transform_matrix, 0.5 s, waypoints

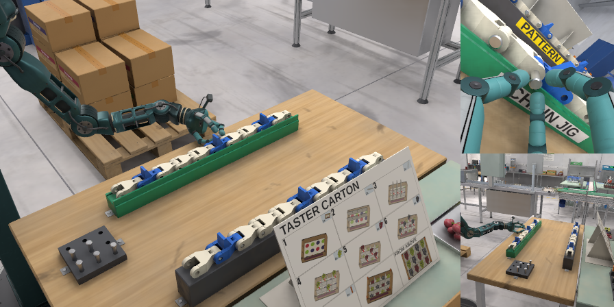R 548 -400 60, 0 -100 5, -97 1 24, 22, tips 0 -19 152, 17 10 152, -17 10 153. Base. Camera -152 -1472 921, 46 66 -59, 80 -60 -4
matrix: 0.244 -0.970 0.001 0.548 0.049 0.011 -0.999 -0.400 0.969 0.244 0.051 0.060; gripper: 0.022; thumb: 0.000 -0.019 0.152; index: 0.017 0.010 0.152; middle: -0.017 0.010 0.153
base: 0.000 0.000 0.000

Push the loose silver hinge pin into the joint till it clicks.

matrix: 0.493 -0.870 0.007 0.548 0.009 -0.003 -1.000 -0.390 0.870 0.493 0.007 0.064; gripper: 0.005; thumb: 0.000 -0.010 0.152; index: 0.010 0.006 0.152; middle: -0.008 0.004 0.153
